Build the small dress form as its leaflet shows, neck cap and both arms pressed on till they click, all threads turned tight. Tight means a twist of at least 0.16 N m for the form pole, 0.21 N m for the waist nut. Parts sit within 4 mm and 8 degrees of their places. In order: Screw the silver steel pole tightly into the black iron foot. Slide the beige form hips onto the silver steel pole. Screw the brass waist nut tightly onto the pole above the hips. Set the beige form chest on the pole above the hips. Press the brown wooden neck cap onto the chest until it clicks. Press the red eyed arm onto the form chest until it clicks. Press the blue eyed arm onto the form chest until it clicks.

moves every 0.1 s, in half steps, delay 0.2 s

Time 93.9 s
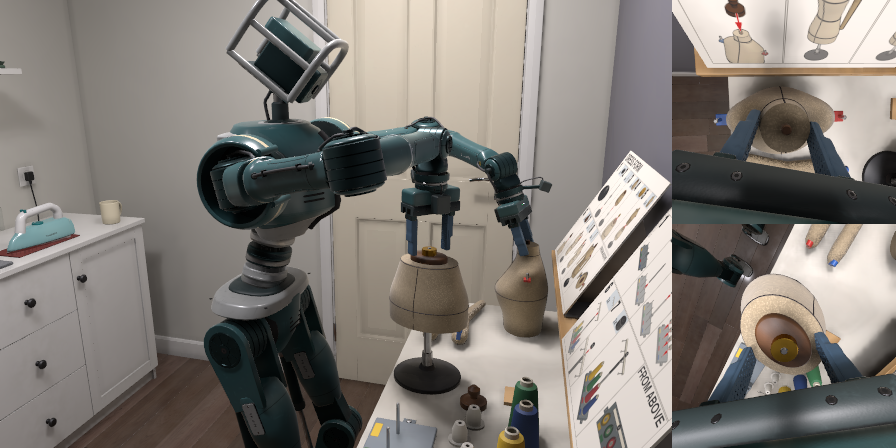C515 R540588521500600500587500550070e500534458 L610608579530593481447500415054e557544654

R502512501500480500500
R500512500500494500480
R500510500
R500504500
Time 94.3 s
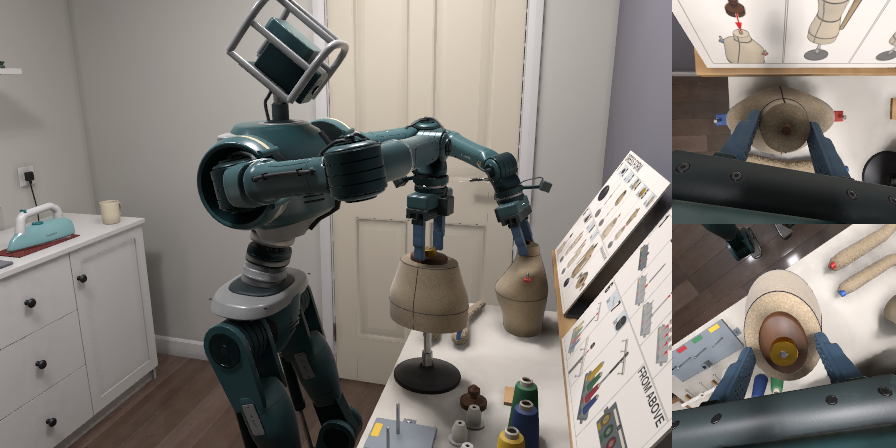C515 R540590522500600500560500580070e501536458 L610608579530593481447500415054e557544654

hold
R500500500500504500500
R500500500500518500491
R500500500500538500500
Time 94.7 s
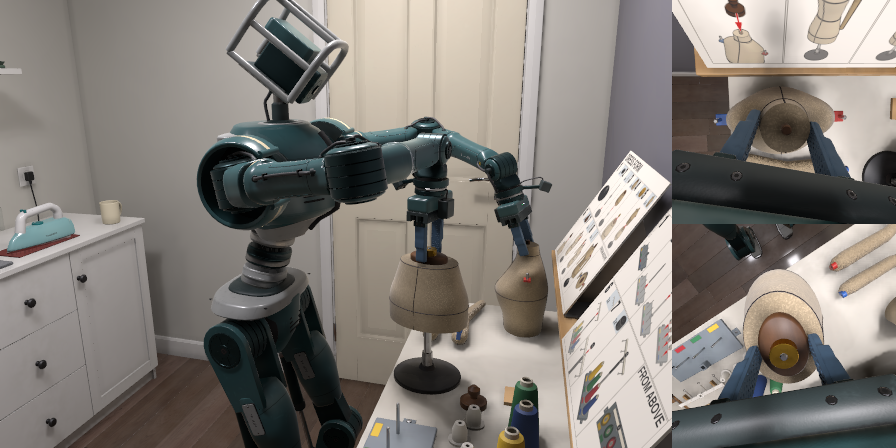C515 R540591522500600500560500580056e501536458 L610608579530593481447500415054e557544654

R500500500500562500500
R500500500499582502500e497484501
R500500500499592502500
R500502500497594501500
